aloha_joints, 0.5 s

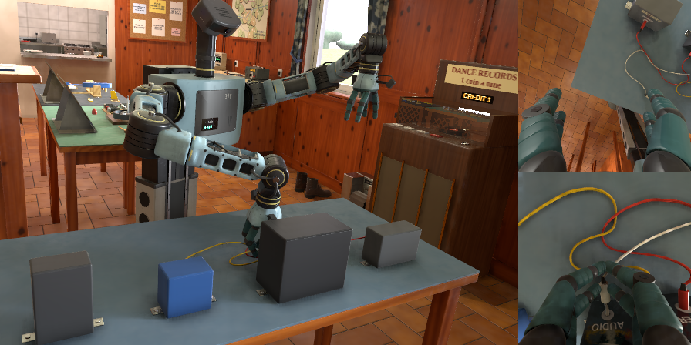R joints 85 46 -99 92 95 -81 -15, 473 -205 52, -15 6 -99, 50 86 -2, 0, tips 19 -4 130, 19 6 132, -19 11 131, -19 -12 131. L joints 113 49 -83 84 -77 116 -52, 487 278 359, 0 0 -100, 0 -100 0, 112, tips 19 66 131, 19 -66 131, -19 -66 131, -19 66 131. Torso joints 724. Base. Camera 1073 -1051 571, -56 77 -29, 79 61 9
[1.970, 0.857, -1.445, 1.458, -1.339, 2.017, -0.900, 1.00, 0.019, 0.066, 0.131, 0.019, -0.066, 0.131, -0.019, -0.066, 0.131, -0.019, 0.066, 0.131, 1.479, 0.804, -1.725, 1.600, 1.655, -1.414, -0.261, 0.00, 0.019, -0.004, 0.130, 0.019, 0.006, 0.132, -0.019, 0.011, 0.131, -0.019, -0.012, 0.131, 0.724, 0.000, 0.000, 0.000]

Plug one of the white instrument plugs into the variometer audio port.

[1.970, 0.855, -1.446, 1.456, -1.340, 2.017, -0.900, 1.00, 0.019, 0.066, 0.131, 0.019, -0.066, 0.131, -0.019, -0.066, 0.131, -0.019, 0.066, 0.131, 1.476, 0.794, -1.721, 1.567, 1.658, -1.417, -0.281, 0.00, 0.019, -0.003, 0.129, 0.019, 0.002, 0.129, -0.019, 0.005, 0.129, -0.019, -0.006, 0.129, 0.724, 0.000, 0.000, 0.000]
